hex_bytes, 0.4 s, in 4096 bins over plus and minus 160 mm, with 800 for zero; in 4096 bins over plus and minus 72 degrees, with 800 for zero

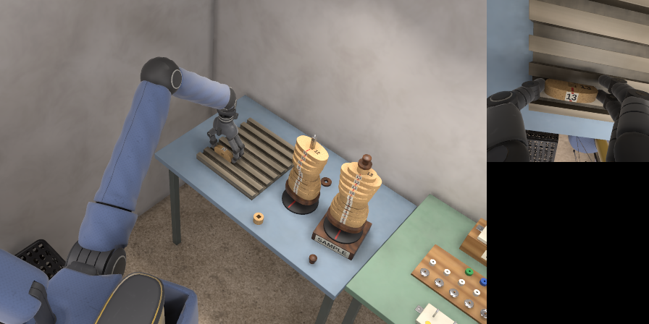R 24 1593 1554, 0 100 1, 81 0 -59, 94, tips 0 -52 178, 15 65 178, -15 64 178. Base. Camera 1645, 5 73 68, 100 -7 0

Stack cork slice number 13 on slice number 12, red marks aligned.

8088057367FC8047FF7C4800800800800800800800800800800800800
